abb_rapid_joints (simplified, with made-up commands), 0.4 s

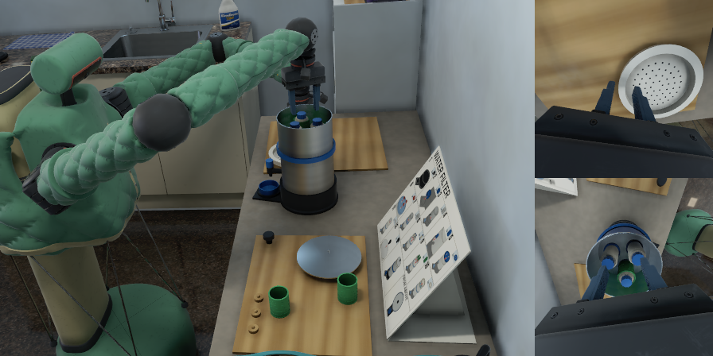R joints 126 27 -105 92 -59 91 -49, 760 -32 328, 0 0 -100, -94 -34 0, 56. L joints 101 58 -97 111 -85 90 -152, 728 315 71, 0 0 -100, -42 -91 0, 32. Torso joints 473. Base. Camera 832 -1430 984, -12 84 -53, 99 9 -8
T_ROB_R: MoveAbsJ [125.9,27.0,-105.0,91.7,-58.6,91.4,-49.0], v10, fine, tool0;
T_ROB_R: g_MoveTo 56.4;
T_ROB_L: MoveAbsJ [100.9,58.2,-96.6,110.6,-84.5,90.3,-152.4], v10, fine, tool0;
T_ROB_L: g_MoveTo 31.8;
Set_torso [472.9];
Set_base [0.0,0.0,0.0];

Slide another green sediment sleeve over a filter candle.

T_ROB_R: MoveAbsJ [124.5,35.9,-106.5,92.5,-63.0,93.3,-60.0], v400, fine, tool0;
T_ROB_R: g_MoveTo 60.4;
T_ROB_L: MoveAbsJ [100.9,58.3,-96.6,110.6,-84.5,90.2,-152.6], v10, fine, tool0;
Set_base [0.1,0.1,0.0];
